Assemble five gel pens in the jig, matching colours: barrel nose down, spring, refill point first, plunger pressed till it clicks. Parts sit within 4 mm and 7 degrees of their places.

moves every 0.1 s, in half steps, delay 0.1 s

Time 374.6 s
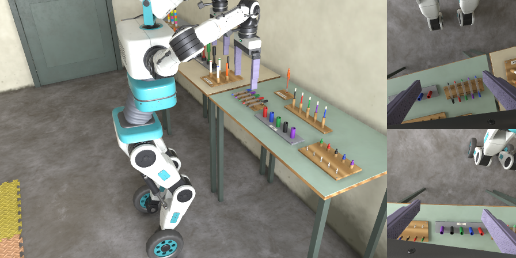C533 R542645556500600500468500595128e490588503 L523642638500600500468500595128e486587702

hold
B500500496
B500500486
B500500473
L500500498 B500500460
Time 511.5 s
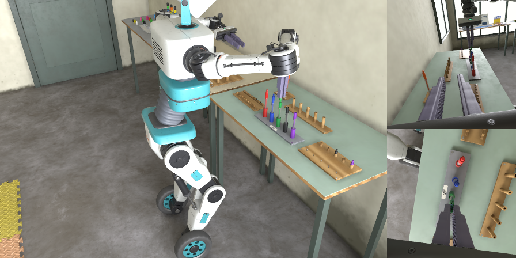C533 R588684594500600500588500548006e568613522 L557664708551524417415500448026e449634751

R500516500
R500516500
R500516500
R498520498
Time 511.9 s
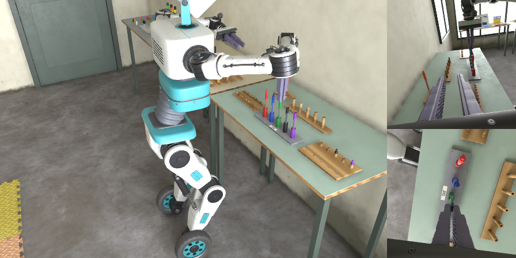C533 R588687594500600500588500548006e568614522 L556664708551524417415500448026e449634751

R498526498e502502502
R500526496
hold
R498526496498500502500
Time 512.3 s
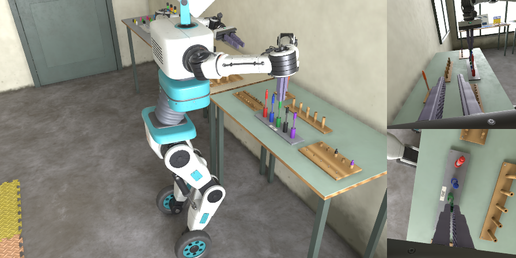C533 R588687595501600501588499548006e568613522 L556664708551524417415500448026e450633751

hold
R498522494
R498512494
R500500496498500502514
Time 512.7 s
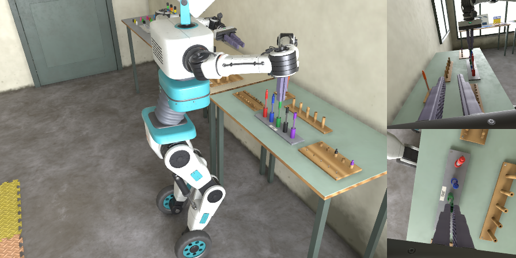C533 R588687595501600501588499548006e568613522 L556664708551524417415500448026e449634751

R500498498
hold
hold
R500494500
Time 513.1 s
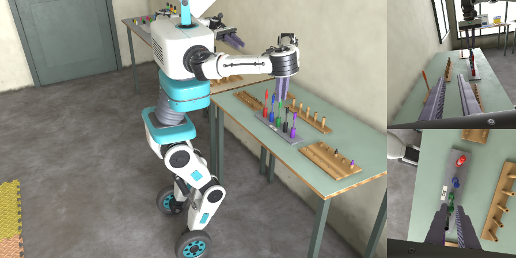C533 R587687594500600500588500548020e568613522 L557664708551524417415500448026e449634751

R500474500
R504454494
R522454472
R543466445
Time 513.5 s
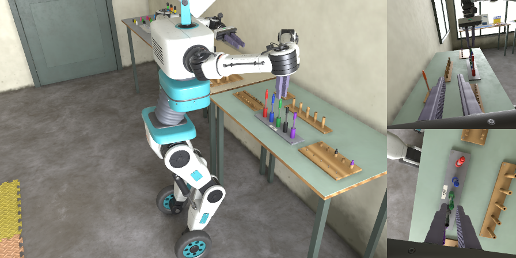C533 R588680593500600500587500549020e566611520 L556664708551524417415500448026e449633751

R563484417
R575498401e469516454
R579510397e474512464
R579516397
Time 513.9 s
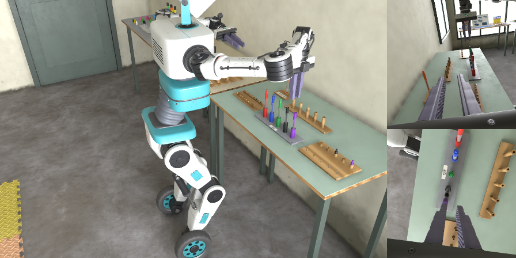C533 R603678574500600500588500548020e560614511 L557664708551524417415500448026e449634751

R579524397
R577534399
R575546403
R571560409
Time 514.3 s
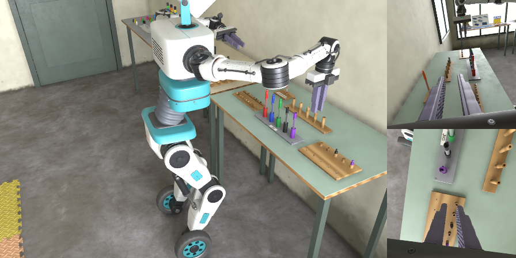C533 R619684552499600501588500548020e559619508 L557664708551524417415500448026e449634751

R563580419e512522510
R551594435e516520516
R535596458
R520590478
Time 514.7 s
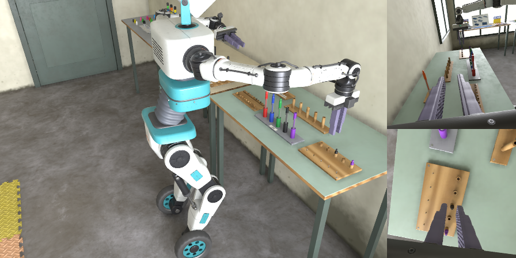C533 R632701536499600500588501548020e562624512 L557664708551524417415500448026e449634751

R508572492
R502548500
R502522502
hold
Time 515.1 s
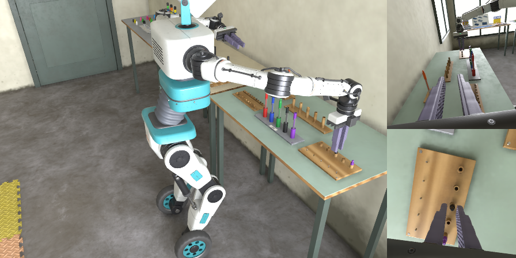C533 R633715534500600500587500548020e564628513 L557664708551524417415500448026e449634751

hold
hold
R500500500500500500480
hold
hold
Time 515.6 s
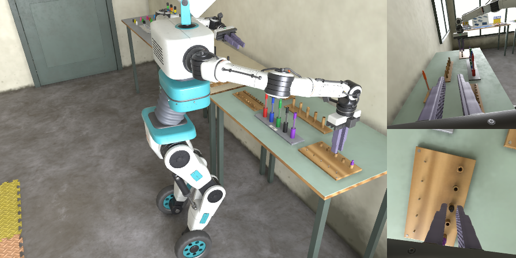C533 R633715534500600500587500548007e564628513 L557664708551524417415500448026e449634751

hold
hold
hold
R500486500
R500460502
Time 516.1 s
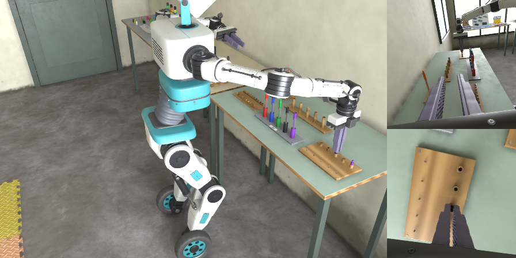C533 R633714534500600500587500548006e564628513 L557664708551524417415500448026e449634751

R492426508
R482396520
R467388538e480462482
R449398561e482460486
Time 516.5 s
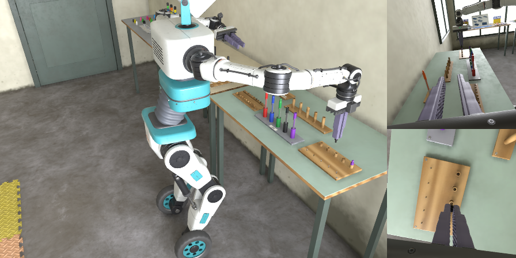C533 R630694539501600500587499548006e560621509 L557664708551524417415500448026e449634751

R435418577
R425440589
R419458597
R415472601
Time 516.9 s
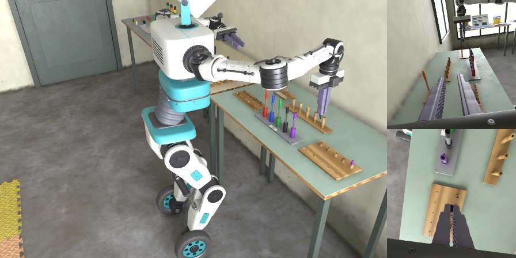C533 R614679557501600499588499548006e558617508 L557664708551524417415500448026e449634751

R415482601e510480516
R417492599
R429498585
R449502563
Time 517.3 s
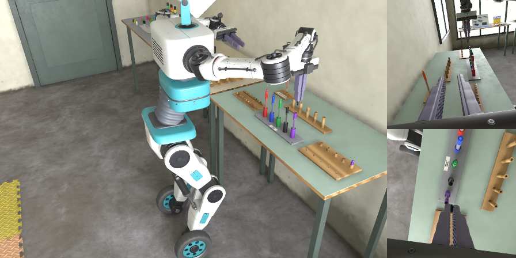C533 R597676577501600499587500548006e561613512 L557664708551524417415500448026e449634751

R469502538
hold
hold
hold
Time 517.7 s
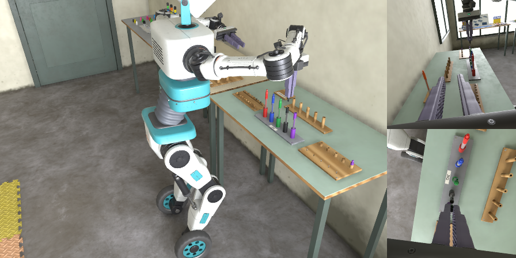C533 R593676582500600500587500548006e562612514 L557664708551524417415500448026e449634751

R500514500
R500526500
R500530500
R500528500
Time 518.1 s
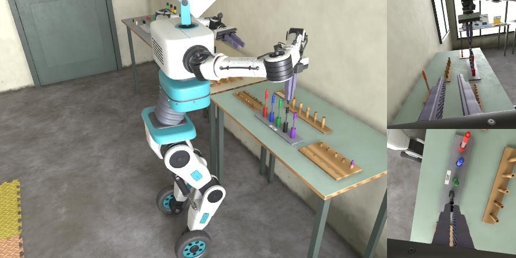C533 R593682582500600500588500548006e562614514 L557664708551524417415500448026e449634751

R500524500
R500520500
R500518500
R500516500
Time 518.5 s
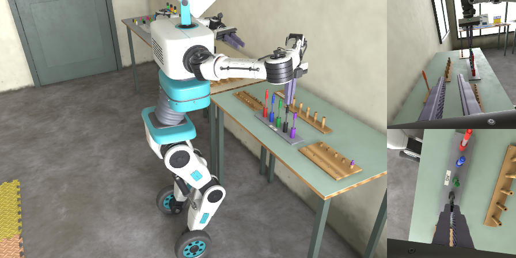C533 R593686582500600500587500548006e563616514 L557664708551524417415500448026e449634751

R500516500
R500518500e500498500
R500522498
R500528498
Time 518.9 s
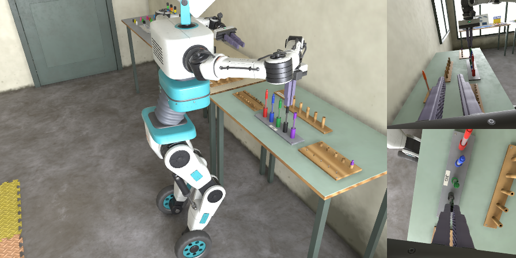C533 R593687583501600500587499548006e563615514 L556664708551524417415500448026e449633751

R498528496
hold
hold
R498512496
R498502496498500502514
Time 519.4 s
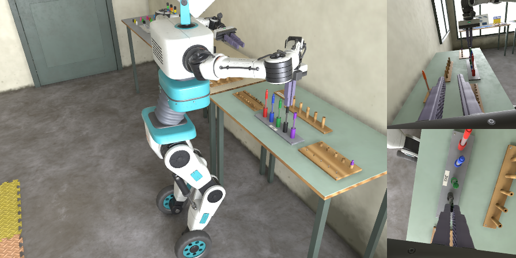C533 R593687583501600500587499548006e563615514 L556664708551524417415500448026e449634751

R498500496
R498500498
hold
hold
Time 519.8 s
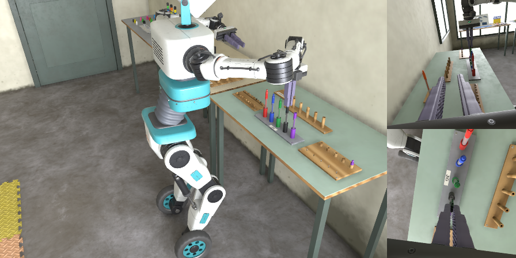C533 R593687582500600500587500549011e563615514 L557664708551524417415500448026e449634751

hold
R500494500
R500474500
R504450498
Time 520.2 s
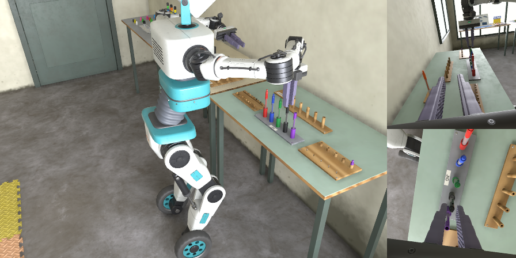C533 R593685582500600500587500548020e563615514 L557664708551524417415500448026e449634751

R518440480
R533444456
R553466425
R567490405e476510470
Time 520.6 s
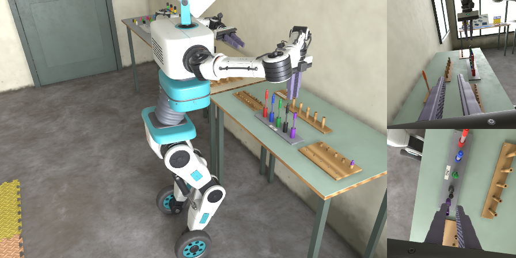C533 R598674576500600500587500549020e559614510 L557664708551524417415500448026e449634751

R573506397e480510476
R575512397e488514484
R577518397e496514492
R575524399e502506500
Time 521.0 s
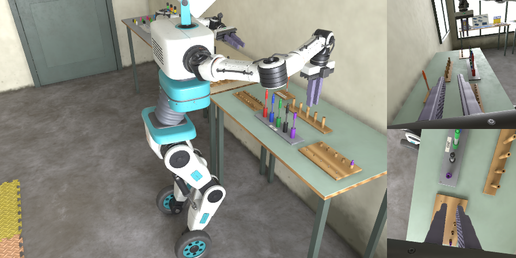C533 R614675553500600500587500548020e556616506 L557664708551524417415500448026e449634751

R575532399
R573540403
R569556409
R565570415
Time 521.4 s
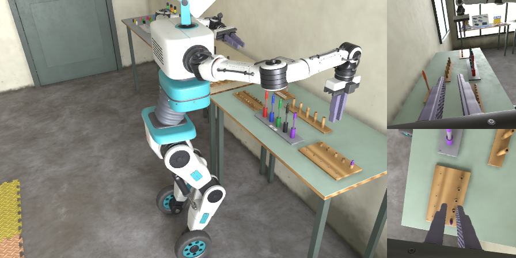C533 R630683532499600501587500548020e560619509 L557664708551524417415500448026e449634751

R557586427
R545598441
R529600462
R518590482
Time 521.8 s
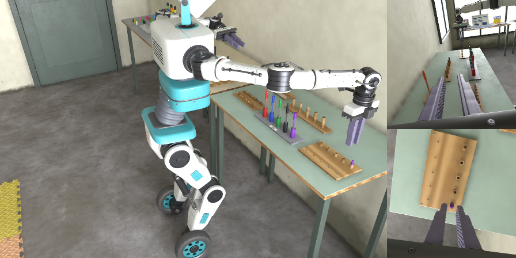C533 R641704516499600500587500548020e567628517 L557664708551524417415500448026e449634751

R510568494
R504544500e508516510
R502522502e502502504
hold
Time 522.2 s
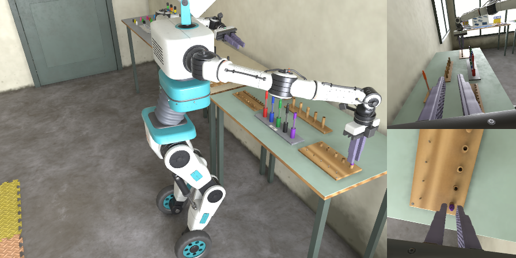C533 R642715515500600500587500549020e569632520 L557664708551524417415500448026e449634751

hold
hold
R500500500500500500480
hold
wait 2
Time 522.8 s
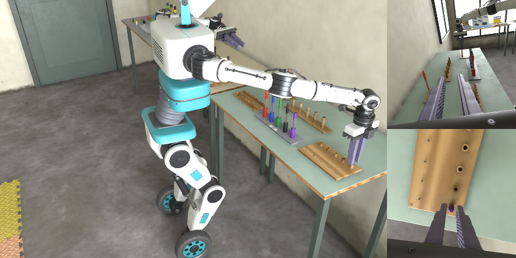C533 R642715515500600500587500549006e569632520 L557664708551524417415500448026e449634751

hold
hold
R500486500
R498464500
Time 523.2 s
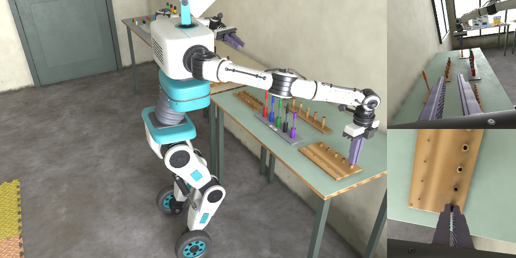C533 R642714515500600500587500549006e568631520 L557664708551524417415500448026e449634751

R494434508
R486406520
R472394534
R455402553
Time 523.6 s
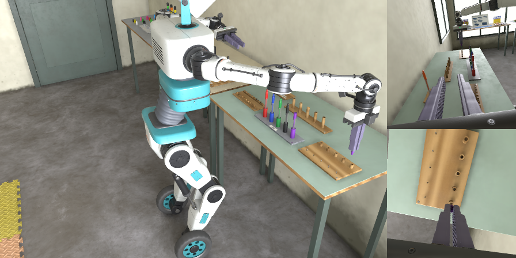C533 R639695520501600500587499549006e564623513 L557664708551524417415500448026e449634751

R443420571e466466464
R435438583e470472472
R427454591
R423468595
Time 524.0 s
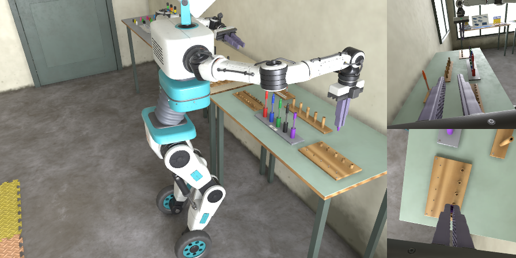C533 R625681537502600499587499549006e556618506 L557664708551524417415500448026e449634751

R423476597
R423484599
R423492599
R427498595e510488512
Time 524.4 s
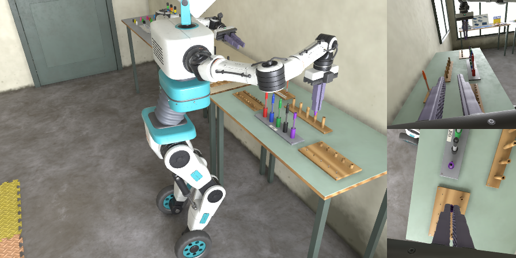C533 R609676557501600499587499548006e555617505 L557664708551524417415500448026e449634751

R439500579e512482516
R455500557
R472502534
hold
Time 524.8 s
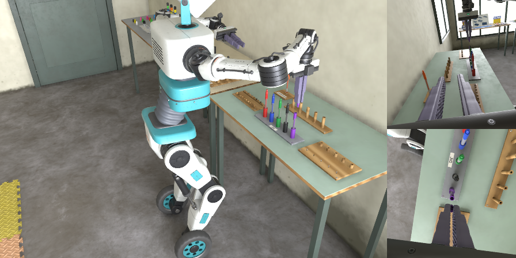C533 R598676570501600499587500549006e557614508 L557664708551524417415500448026e449634751

hold
hold
R502514500
R502526500
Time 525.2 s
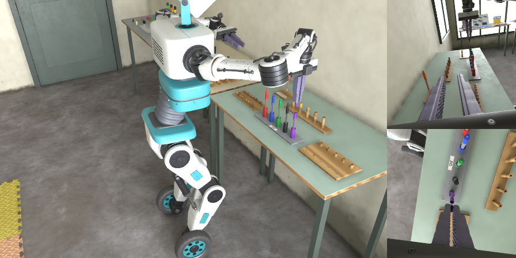C533 R598678570500600500587500549006e557615508 L557664708551524417415500448026e449634751

R500530500
R500528500
R500526500
R500522500
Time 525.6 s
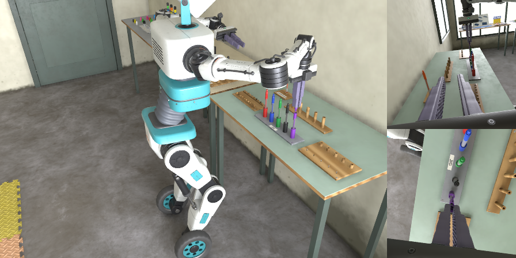C533 R598684570500600500587500549006e558617507 L557664708551524417415500448026e449634751

R500516500
R500516500
R500516500
R500516500
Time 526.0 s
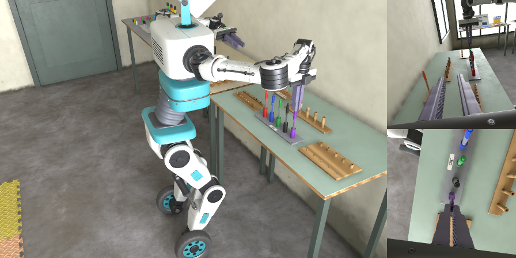C533 R598687571500600500587500549006e558618507 L557664708551524417415500448026e449634751

R500520500
R500526498
R498526498
hold
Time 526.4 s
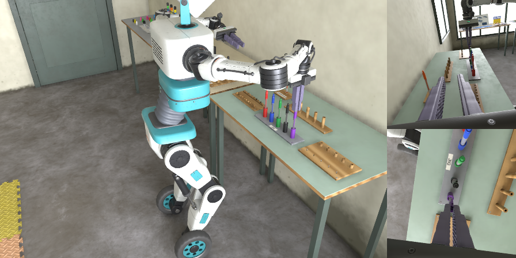C533 R599687571502600500587499549006e558618507 L556664708551524417415500448026e449634751

hold
hold
R498512494
R498502494500500504514
R500500496500500502500
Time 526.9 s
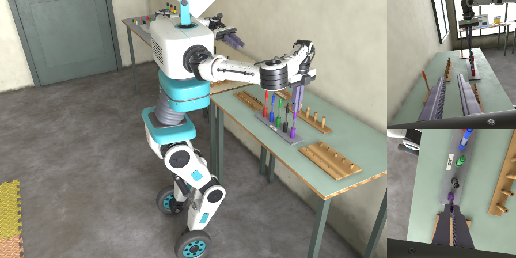C533 R599687571500600500587500549006e558618507 L557664708551524417415500448026e449634751

R500498500
hold
hold
R500500500
R500496500
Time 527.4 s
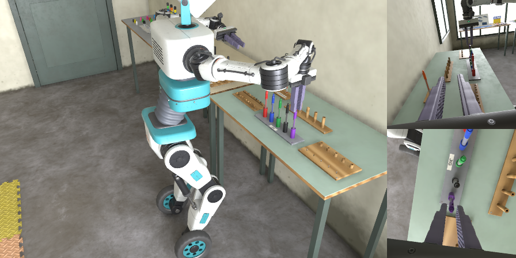C533 R598687571500600500587500549020e558618507 L557664708551524417415500448026e449634751

R500474500
R502444496500500500540 L500500500500500500540
R510416480500500500540e490474496 L500500500500500500540
R517404460500500500540e484470492 L500500500500500500540
